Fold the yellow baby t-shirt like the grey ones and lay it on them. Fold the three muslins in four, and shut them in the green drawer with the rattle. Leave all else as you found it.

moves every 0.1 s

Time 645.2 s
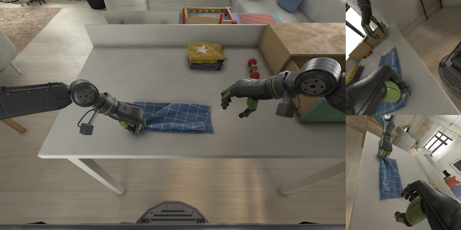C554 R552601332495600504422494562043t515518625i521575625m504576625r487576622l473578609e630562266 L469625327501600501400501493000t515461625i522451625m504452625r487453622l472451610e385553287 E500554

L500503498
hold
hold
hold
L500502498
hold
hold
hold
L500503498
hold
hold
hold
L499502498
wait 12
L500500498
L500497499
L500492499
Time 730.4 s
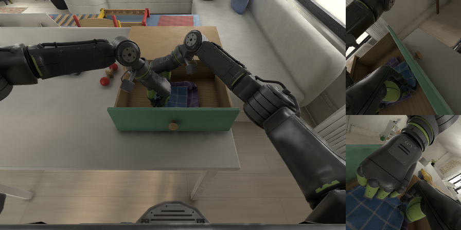C554 R487612371481598500402481498000t516535623i521548625m503543624r487547622l472549609e560574312 L488612345482598500402482498000t515459625i523447626m503449626r488452622l472451609e411546307 E500554

L498501499500500501500
hold
R501499499
hold
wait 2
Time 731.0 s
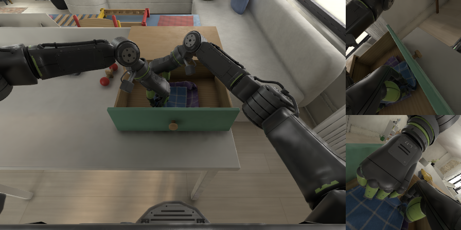C554 R486613371481598500402481498000t516535623i521548625m503543624r487547622l472549609e560574312 L487612346481598500402481498000t515459625i523447626m503449626r488452622l472451609e411546307 E500554

Rt503527488m502495496 L500498499t504466482i496518491l500499500
R501499499499501500500t502519493i499491496m501502499r500506501l499506501 Lt503477489i497510495m501503497r499495500l499494501
R501499499499501501500t500501499i500511501m500514501r499515501l498514502 Lt501500497i498495499m501490499r499484501l498485501
Rt499488502i500521501m499524502r499521500l500520501 L499499499500500501500t500517500i498484500m501485500r500480501l499478500
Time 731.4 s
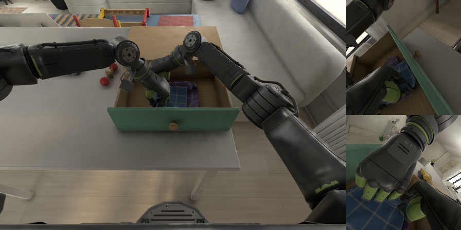C554 R486613371480598499402480499000t516537622i522551626m504549624r487554623l471555610e560574312 L487612346481598500402481498000t515458624i522444626m503446625r487446622l471445610e411546307 E500554

R499499498500499501500t499484502i499521500m500521501r501514499 L497499499500500502500t500522501i498483500m501485500r501487499l501482499
R496498498m500514500r501509499 L497498499i499487500m500487500r501491499l501491499
R495498498500500502500t500495500r501506500l501506499 L496498499500500502500t500507500i500496500m500493500r500494499l501496499
R494498499501500503500i500501500r500504500 L494498499t500501500m500497500
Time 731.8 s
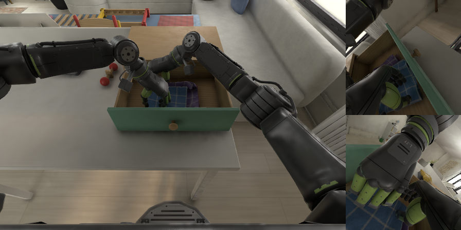C554 R485612371479598499402479499034t515522624i521572626m504571625r488570622l472571610e558574312 L485612346479598500402479498035t515478624i521428625m504429625r488430622l472428609e410546307 E500554

R494498498500500503500 L493498499500500502500i500501500
R493497498500500502500 L493498499500500502500
R492497499 L493498499500500502500
R492497499 L493497499
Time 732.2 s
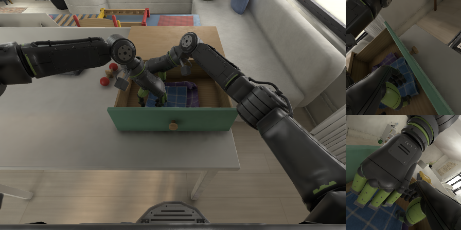C554 R481612371476597499403476499034t515522624i521571626m504571625r487572622l472574609e556575312 L482611346476597499403476498035t515478624i521429625m504428625r487428622l472426609e409545306 E500554

R493497499 L493497499
R493497498 L493497499
R494496498 L493495499500500499500
R494494499500500498500 L493493499500500498500e494496496
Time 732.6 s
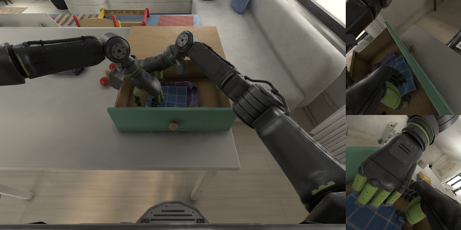C554 R478611371476597499403476499034t515522624i521571626m504571625r487572622l472574609e553573312 L478610346477597499403477498035t515478625i521429625m504428625r487428622l472426609e406545305 E500554

R495489499500500497500 L495489499500500497500
R496484498500500496500 L496485499500500496500
R499479498501500494500e496478505 L499480499500500494500
R500479498501500494500e497475506 L500479499500500494500
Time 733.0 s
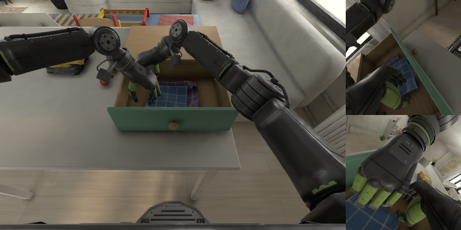C554 R476604371484599500401484498034t515522624i521571626m504571625r487572622l472574609e551568314 L477603346484599499401484498035t515478625i521429625m504428625r487428622l472426609e403543302 E500554

R502485499500500496500 L501486499
L501495499500500499500
hold
hold
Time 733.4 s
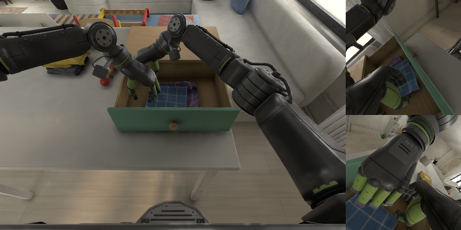C554 R477602371486599499401486499034t515522624i521571626m504571625r487572622l472574609e551564315 L477601346486599500401486499035t515478625i521429625m504428625r487428622l472426609e402542301 E500554

R503489498500501501500t500506500i500493500m500494500r500494500l500494500 L500490498500499499500t500506500i500494500m500495500r500494500l500494500
R505478497501502501500t500512500i500487500m500488500r500488500l500488500 L499480498500499498500t500515500i500485500m500485500r500486500l500485500
R511468496501503500500m500488500r500488500l500488500 L497470499501500497500r500487500
R515464495500504500500t500503500m500495500r500494500l500494500 L495467499501500496500l501493500
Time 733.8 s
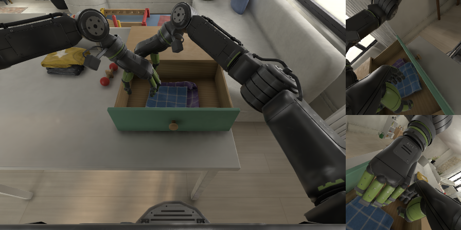C554 R480592370486599501401486502012t515533624i521559626m504560625r487560622l472562609e555562315 L476592346490599500401490498061t515491625i521415626m504415625r487415622l472412609e400540300 E500554

R520468494500508501500t500503501m500497500r500497500l500498500 L491470500500499496500l501498500
R523476492501511501500t500501500i500498500r500499500l500499500e537496498 L486477500500499496500
R529482488501514501500t501509497i499494498m500496499 L480481502500498497500
R534483484500516502500t500502500i500500499m500499500 L475484504500498497500
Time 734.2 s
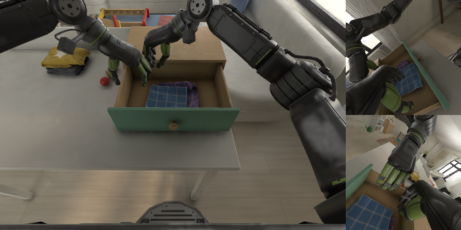C554 R488583367485599504403485517007t516536624i521556625m504558625r487559622l472561609e571559314 L470583346495600500400495496064t515493624i521414625m504413625r487414622l473411609e395539296 E500554

R537486480500517503500i500502500m500501500 L471486506500498498500
R537488478500517503500t499497501 L468489507500497498500e489499489
R534492477500517502500 L468492507500497498500e489499488
R530495476500516502500 L468495507500498498500e491501490
